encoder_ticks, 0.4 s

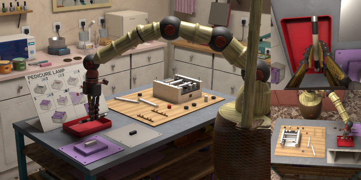R joints -31 48 19 53 0 58 -51, 697 401 71, 1 1 -100, -99 15 -1, 14. Torso joints 264. Base. Camera -692 1731 844, 61 -73 -31, -77 -64 0
1696,2599,2269,2649,2048,2711,1472,14,264,0,0,2048

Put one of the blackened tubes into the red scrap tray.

1686,2627,2262,2627,2048,2713,1470,0,264,0,0,2048
